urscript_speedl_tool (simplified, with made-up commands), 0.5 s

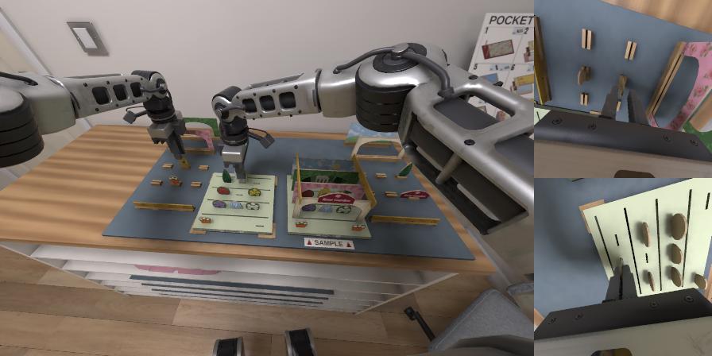R -79 373 380, 0 100 0, -7 0 -100, 2. L -287 363 466, 0 100 0, 7 0 100, 18. Base. Head -6 46. Camera 1300, 0 72 70, 100 0 0

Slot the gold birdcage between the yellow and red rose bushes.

right: speedl(in_tool([-0.001, 0.000, 0.029, 0.00, 0.00, 0.00]), a=5)
right: rq_move(255)
left: speedl(in_tool([0.000, -0.001, 0.053, 0.00, 0.00, 0.00]), a=5)
left: rq_move(255)
set_base([0.000, 0.000, 0.000])
set_head([0.00, 0.00])
